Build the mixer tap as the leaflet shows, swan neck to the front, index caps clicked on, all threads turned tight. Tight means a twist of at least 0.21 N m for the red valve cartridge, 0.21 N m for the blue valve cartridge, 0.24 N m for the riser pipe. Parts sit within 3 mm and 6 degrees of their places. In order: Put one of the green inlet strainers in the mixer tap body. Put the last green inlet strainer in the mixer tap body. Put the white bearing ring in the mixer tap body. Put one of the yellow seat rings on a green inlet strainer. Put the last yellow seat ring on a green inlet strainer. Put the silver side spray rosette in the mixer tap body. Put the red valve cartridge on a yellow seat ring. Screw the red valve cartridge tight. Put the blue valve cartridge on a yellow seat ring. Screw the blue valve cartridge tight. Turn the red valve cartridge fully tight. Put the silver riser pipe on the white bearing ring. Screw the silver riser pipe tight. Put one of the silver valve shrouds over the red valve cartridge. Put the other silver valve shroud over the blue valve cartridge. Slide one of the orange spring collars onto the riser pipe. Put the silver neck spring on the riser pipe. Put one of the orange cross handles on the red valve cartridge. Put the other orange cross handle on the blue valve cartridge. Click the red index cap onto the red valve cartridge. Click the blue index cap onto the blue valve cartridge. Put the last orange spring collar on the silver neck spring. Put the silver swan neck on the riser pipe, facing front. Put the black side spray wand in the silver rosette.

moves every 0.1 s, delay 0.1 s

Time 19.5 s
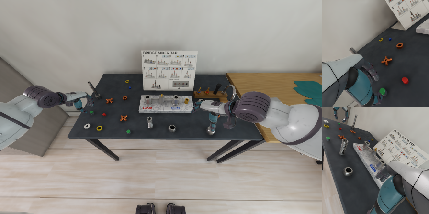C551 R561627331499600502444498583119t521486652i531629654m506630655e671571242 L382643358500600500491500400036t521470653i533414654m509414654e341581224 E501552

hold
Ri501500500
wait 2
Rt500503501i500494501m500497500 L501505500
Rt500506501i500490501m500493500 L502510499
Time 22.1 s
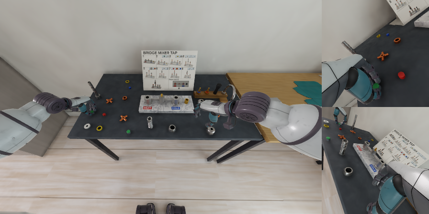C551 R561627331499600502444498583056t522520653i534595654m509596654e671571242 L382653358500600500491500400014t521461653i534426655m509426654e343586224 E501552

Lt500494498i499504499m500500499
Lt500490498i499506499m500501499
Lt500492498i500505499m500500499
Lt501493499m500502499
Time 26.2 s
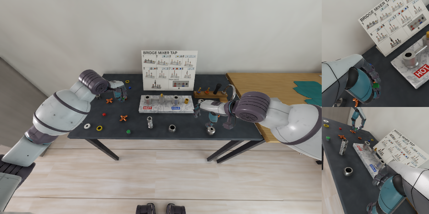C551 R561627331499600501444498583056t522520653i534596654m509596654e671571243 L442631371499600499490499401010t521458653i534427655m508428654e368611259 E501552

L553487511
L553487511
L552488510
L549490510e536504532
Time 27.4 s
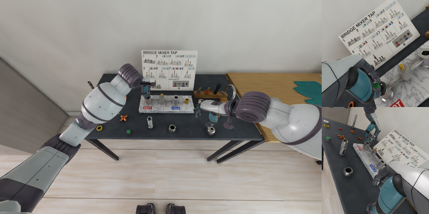C551 R561627331499600502444498583056t522520653i534596654m509596654e671571242 L479629379500600500490500401010t521458653i534427655m508429654e396620283 E501552

L502500499
L503500499
L503502499
L501503500
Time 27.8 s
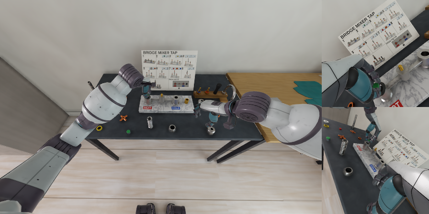C551 R561627331499600501444498583056t522520653i534596654m509596654e671571242 L480629379500600500490500401010t521458653i534427655m508429654e396620283 E501552

L500504501
L499503501
L499503500
Lm500502500
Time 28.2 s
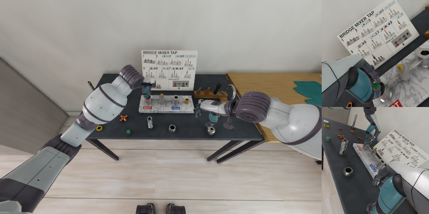C551 R561627331499600501444498583056t522520653i534596654m509596654e671571242 L480631379500600500490500401010t521458653i534427655m508429654e397620282 E501552

L500501499
L501501498
L501501499
L501501500
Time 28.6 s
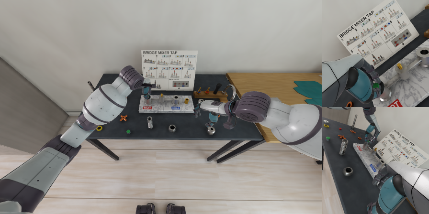C551 R561627331499600502444498583056t522520653i534596654m509596654e671571242 L480631378500600500490500401010t521458653i534427655m508428654e396621282 E501552

L501501501
L501501502
L500501501
L499502499
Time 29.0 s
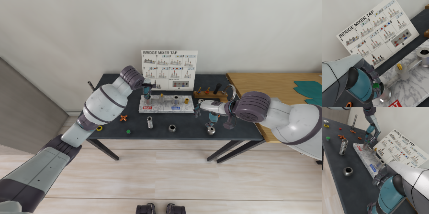C551 R561627331499600502444498583056t522520653i534596654m509596654e671571242 L480632379500600500490500401010t521458653i534427655m508428654e397621282 E501552

hold
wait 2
Lt502494499i499505499m500501500
Lt501500500i500501500m500501500
Lt500501500i500499500m500499500
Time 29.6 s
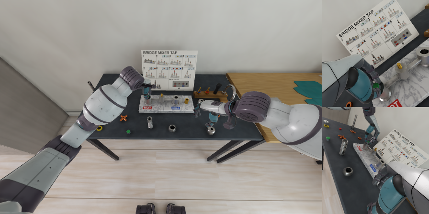C551 R561627331499600502444498583056t522520653i534596654m509596654e671571242 L480632378500600500490500401011t521458653i534427655m508428655e397621282 E501552

hold
Lt500500499i500499500m500498500
Lt500501500i500499500m500498500
Lt500505500i500495500m500494500
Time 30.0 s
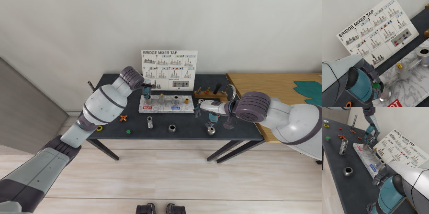C551 R561627331499600502444498583056t522520653i534596654m509596654e671571242 L480632378500600500490500401014t521460653i535425655m508427655e397621282 E501552

Lt500507500i499492499m500492500
Lt500505500i499494499
Lt500502500i499497500
hold
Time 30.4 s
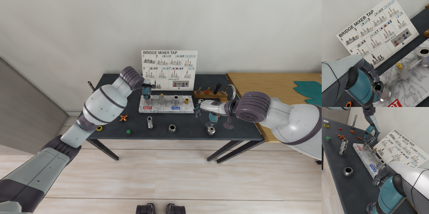C551 R561627331499600501444498583056t522520653i534596654m509596654e671571242 L480632378500600500490500401027t521466653i534419654m508420655e397621282 E501552

Lt500499500i500501500
L500498500i500501500
L500494500m501500500
L499488497500501500500
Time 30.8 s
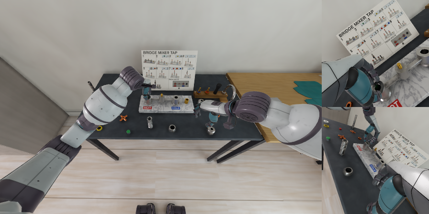C551 R561627331499600501444498583056t522520653i534596654m509596654e671571242 L480632378500600500490500401027t521465653i534418654m508418655e397621282 E501552

L496483492500504500500
L492486484500509500500t500504500i500496500m500496500
L488496476500513500500t500505500i500495500m500495500
L485504470499516500500
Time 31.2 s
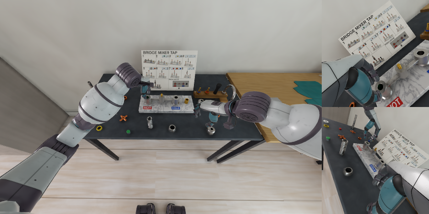C551 R561627331499600501444498583056t522520653i534596654m509596654e671571242 L478626375500600500483500401028t521466653i534418655m509418655e393619281 E501552

L484508467499518500500
L484508466499518500500e462488470
L484509466499518499500
L484508466499519499500
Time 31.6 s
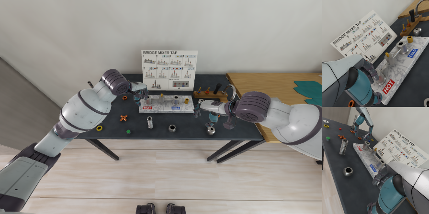C551 R561627331499600502444498583056t522520653i534596654m509596654e671571242 L472629361499600500460500408036t521470653i534414655m509414655e379616270 E501552

L484509466499519499500
L483509466499518500500
L483509466499518500500
L484509466499518499500
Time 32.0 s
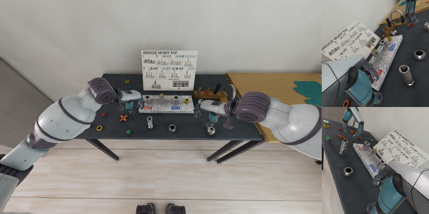C551 R561627331499600502444498583056t522520653i534596654m509596654e671571242 L466632347499600500437500423036t521470653i534414655m509414655e365609257 E501552

L485509466499518499500
L484509467499518499500
L484508468499518500500
L486510471499516500500
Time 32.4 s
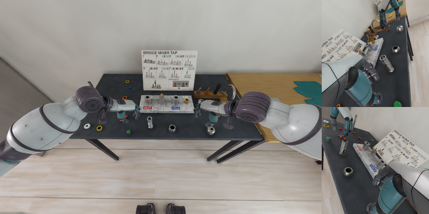C551 R561627331499600502444498583056t522520653i534596654m509596654e671571242 L460635334500600500421500439036t521470653i534414655m509414655e354599245 E501552

L489515477499512500500
L493517485499508499500
L496514493499504499500
L498509498
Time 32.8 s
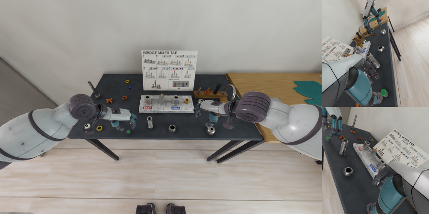C551 R561627331499600502444498583056t522520653i534596654m509596654e671571242 L455641322500600500409500458036t521470653i534414655m509414655e348592237 E501552

L500504500
hold
hold
hold
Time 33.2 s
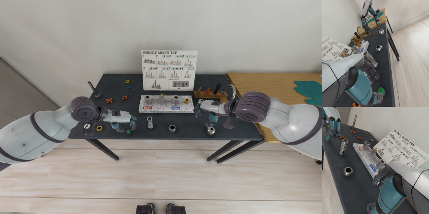C551 R561627331499600502444498583056t522520653i534596654m509596654e671571242 L455643322501600500409500459036t521470653i534414655m509414655e348592236 E501552

L500504500
L499509500
L499515500
L500518500
L500517501
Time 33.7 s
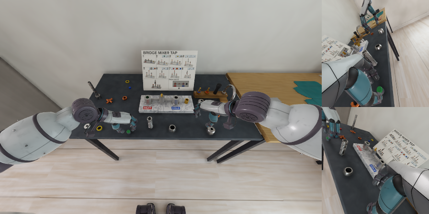C551 R561627331499600502444498583056t522520653i534596654m509596654e671571242 L454647322501600499409500459036t521470653i534414655m509414655e348593236 E501552

L500511501
L500506500
hold
hold
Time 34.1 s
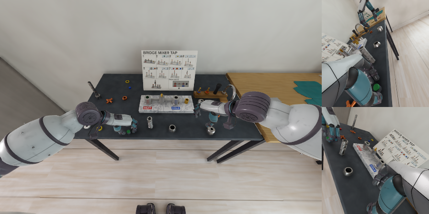C551 R561627331499600501444498583056t522520653i534596654m509596654e671571242 L454652322501600500409500459036t521470653i534414655m509414655e349595235 E501552

Lt500497500i500502500m500502500
Lt500494500i500505500m500506500
Li500505500
Lt500496500i500505500m500506500
Lt500496500i500505500m500506500
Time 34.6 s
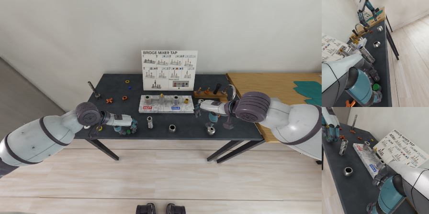C551 R561627331499600502444498583056t522520653i534596654m509596654e671571242 L454652322501600500409500459027t521466653i534418655m509418655e349595235 E501552

Li500505500m500506500
Lt500496500i500505500m500506500
Lt500496500i500506500m500506500
Lt500496500i500506500m500506500
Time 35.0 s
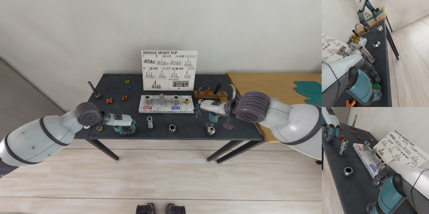C551 R561627331499600502444498583056t522520653i534596654m509596654e671571242 L454652322501600500409500459017t521462653i534423655m509425655e349595235 E501552

Lt500501500i500503500m500501500
Lt500495499i500502499m499502499
Lt501490497i499503498m499504497
Lt501486496i499504498m499505497
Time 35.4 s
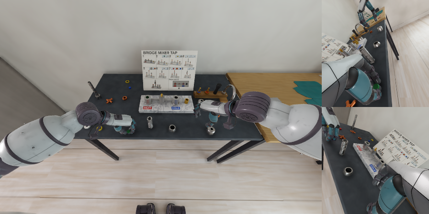C551 R561627331499600502444498583056t522520653i534596654m509596654e671571242 L454652322501600500409500459014t521462654i534427655m509428655e349595235 E501552

hold
Li499506498m500506498
hold
hold
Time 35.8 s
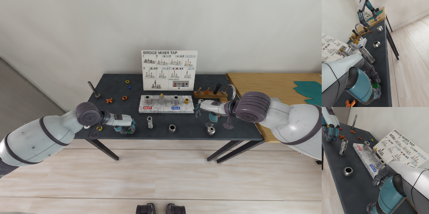C551 R561627331499600501444498583056t522520653i534596654m509596654e671571242 L454652322501600500409500459011t522459653i534427654m509428654e349595235 E501552

L500495500
L500489500
L500479500
L501470500
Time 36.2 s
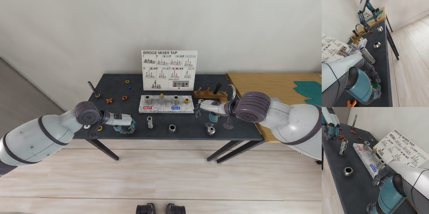C551 R561627331499600501444498583056t522520653i534596654m509596654e671571242 L454651322501600500409500459011t522459653i534427654m509428655e349594235 E501552

L502459501
L504453503
L515456511
L527465520
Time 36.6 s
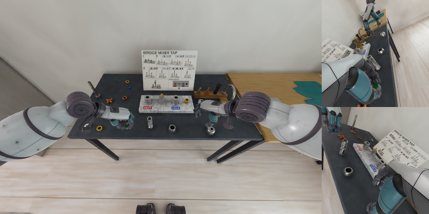C551 R561627331499600502444498583056t522520653i534596654m509596654e671571242 L455634323501600500409500459011t522459653i534427654m509428655e347589239 E501552

L537480528
L543491532
L545497533
L545497532
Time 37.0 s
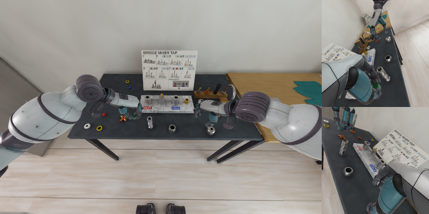C551 R561627331499600501444498583056t522520653i534596654m509596654e671571242 L469624333501600499409500459011t522459653i534427654m509428655e359600258 E501552

L544498532
L544498533
L545498533
L545498532
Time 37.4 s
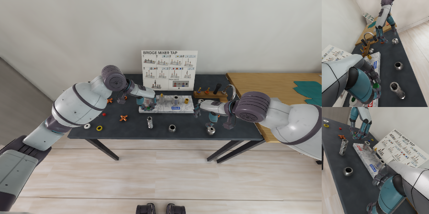C551 R561627331499600501444498583056t522520653i534596654m509596654e671571243 L488623348500600499409500459011t522459653i534427654m509428655e378608278 E501552

L544499532
L544499533501500500500
L544498533
L544498533
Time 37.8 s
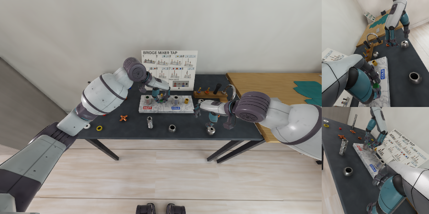C551 R561627331499600501444498583056t522520653i534596654m509596654e671571242 L504623360500600499409499459011t522459653i534427654m509428655e397610294 E501552

L544499532
L541501530
L530509522
L518518514
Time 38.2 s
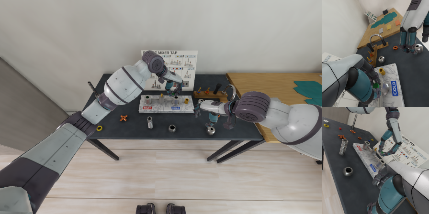C551 R561627331499600501444498583056t522520653i534596654m509596654e671571242 L525622375499600499409499459011t522459653i534427654m509428655e415608306 E501552

L507519506
L501514502
L499508500
hold
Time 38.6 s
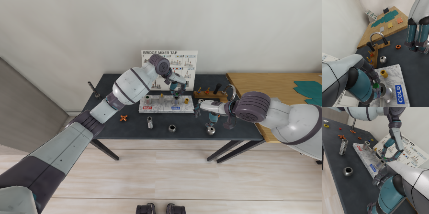C551 R561627331499600502444498583056t522520653i534596654m509596654e671571242 L530628379500600499409499459011t522459653i534427654m509428655e420609307 E501552

hold
hold
L499502500
L499504501
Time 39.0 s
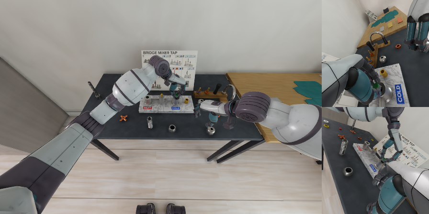C551 R561627331499600502444498583056t522520653i534596654m509596654e671571242 L529629379500600500409500459011t522459653i534427654m509428655e420610306 E501552

L499505501
L500504501
L500502500
L499501499
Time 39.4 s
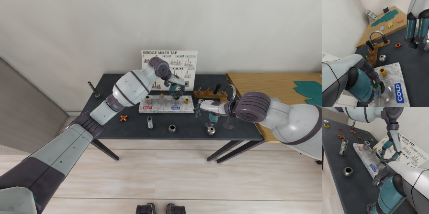C551 R561627331499600501444498583056t522520653i534596654m509596654e671571242 L529631379500600500409500459011t522459653i534427654m509428655e420611306 E501552

L499501499
L501501499
Lt499490497
L502501500
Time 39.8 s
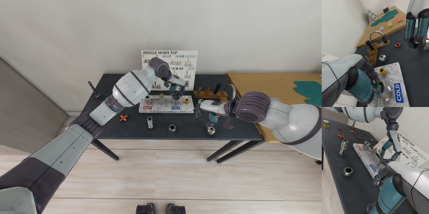C551 R561627331499600502444498583056t522520653i534596654m509596654e671571242 L529631379500600500409500459011t522459653i534427654m509428655e420611305 E501552

L501501501
L500501502
L499502501
L499502500
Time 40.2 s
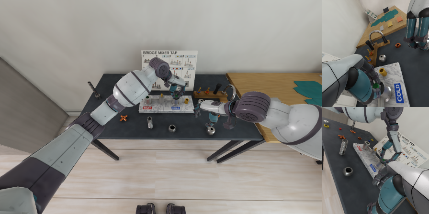C551 R561627331499600501444498583056t522520653i534596654m509596654e671571242 L530632379500600500409500459011t521459653i534427654m509428655e420611305 E501552

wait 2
Lt500492498i499504499m500505498
Lt500497499i500501499m500502499
Lt500501500i500499500m500499500
hold
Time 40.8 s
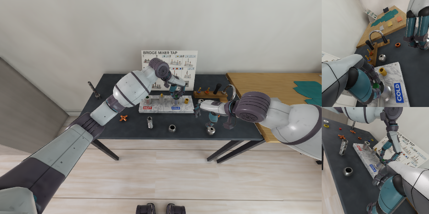C551 R561627331499600502444498583056t522520653i534596654m509596654e671571242 L529632379500600500409500459012t521459653i534427654m509428655e420611305 E501552

Li500499500m500499500
Lt500501500i500499500m500499500
Lt500503500i500497500m500497500
Lt500507500i500493500m500492499
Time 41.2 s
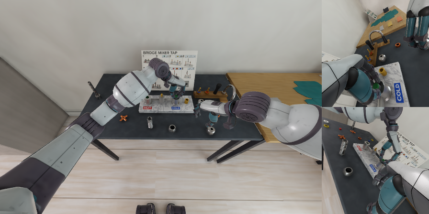C551 R561627331499600502444498583056t522520653i534596654m509596654e671571242 L529632379500600500409500459015t521461653i534425654m509426655e420611305 E501552

Lt500506500m500492499
Lt500503500i500496500
Lt500499500m500498500
L500497499
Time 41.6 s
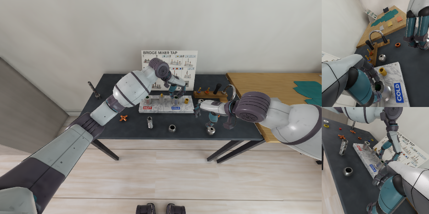C551 R561627331499600502444498583056t522520653i534596654m509596654e671571242 L529632379500600500409500459028t521467653i534419654m509419654e420611305 E501552

L500493499
L500487500
L500483500
L500485500
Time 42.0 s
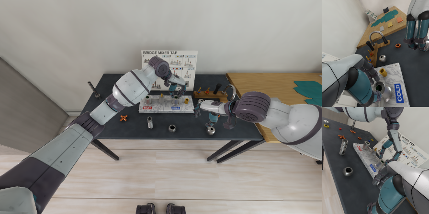C551 R561627331499600501444498583056t522520653i534596654m509596654e671571242 L529630379500600500409500459027t521465653i534419654m509418654e420610306 E501552

L500490500
hold
hold
hold
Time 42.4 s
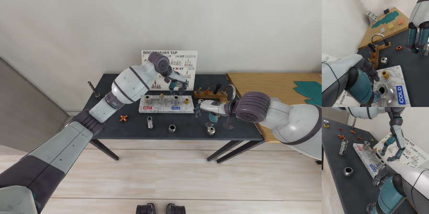C551 R561627331499600502444498583056t522520653i534596654m509596654e671571242 L529625379500600500409500459027t521465653i534419654m509418654e420608307 E501552

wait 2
Lt500505501i499493502m499505497
Lt500519503i497478504m498519483
Lt501532502i494466502m498525463
Lt500541498i491462497m500522452
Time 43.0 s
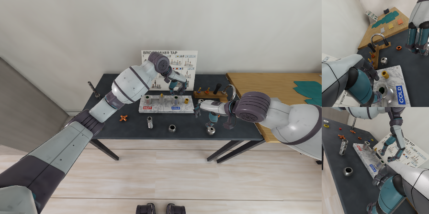C551 R561627331499600502444498583056t522520653i534596654m509596654e671571242 L529625379500600500409500459033t521471654i533410657m508425649e420608307 E501552

Lt501531496i493473495m501510461
Lt500519496i493486495m501500477
Lm501500489
Lm500500495
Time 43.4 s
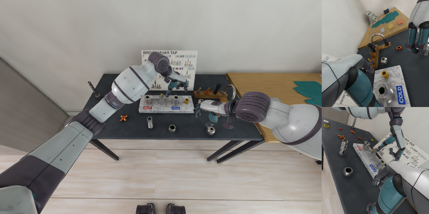C551 R561627331499600502444498583056t522520653i534596654m509596654e671571242 L529625379500600500409500459082t522511652i524372654m508446598e420608307 E501552

Lt500501500
Lm500500499
hold
hold
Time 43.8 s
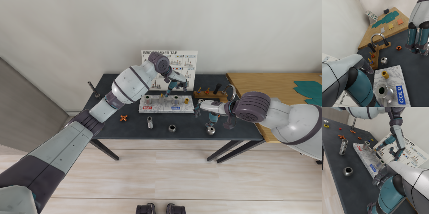C551 R561627331499600502444498583056t522520653i534596654m509596654e671571242 L529625379500600500409500459083t521514652i522376654m508446593e420608307 E501552

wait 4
L496500497t500499500i500501500
L491501494t500495501i500505500
L482502488500499500500t500492502i500507500
L474503482t500490501i500507499
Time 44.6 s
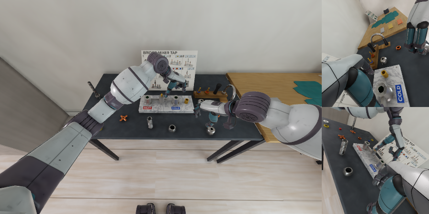C551 R561627331499600501444498583056t522520653i534596654m509596654e671571242 L527625378500600500409500459079t521512652i522381656m508446593e418609306 E501552

L464505476500498500500t500489500
L458505473500498500500t500489500i500505499
L454506471499498500500t500490500i500507500
L453506470499498500500t500490500i500509496
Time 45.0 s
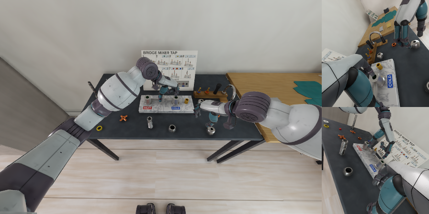C551 R561627331499600501444498583056t522520653i534596654m509596654e671571242 L514627369500600501410500457062t522499653i522389655m508446593e404612297 E501552

L453506471499497500500t500490498i500510491
L452506471499497500500t501489491i502510486
L451507472499498500500t502489485i503509484
L451507474499498500500t502490482i502509489
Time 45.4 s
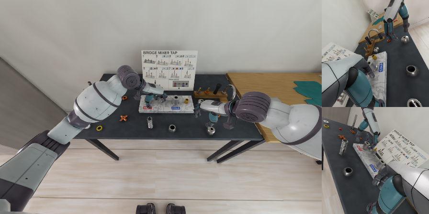C551 R561627331499600502444498583056t522520653i534596654m509596654e671571242 L497629357501600500412501453045t522488652i522401649m508446593e385612281 E501552

L450507475499498500500t501495489i501503495
L450507476500497500500t500495494i500502499
L449507477500497500500t500499500i500502499
L449506478499497500500t500498500i501504498m500500498
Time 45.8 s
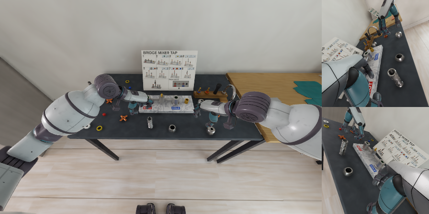C551 R561627331499600502444498583056t522520653i534596654m509596654e671571242 L473632344501600501413501450028t524476634i525410636m508446593e366607262 E501552

L448506480t500500499i500501500m500499500e459463457
L448507482499498501500t500501500m500500501e460457458
L447507484500497500500t500497498i500502500m500500499
L447507486500497500500t500498499i500499500m500500501
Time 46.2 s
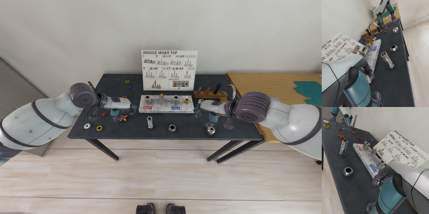C551 R561627331499600502444498583056t522520653i534596654m509596654e671571242 L451634335501600501415501447026t524475634i525412635m508445593e349592243 E501552

L446507490500497500500
L445508494499497500500m500500501
L445508498499497500500
L445507501500497500500
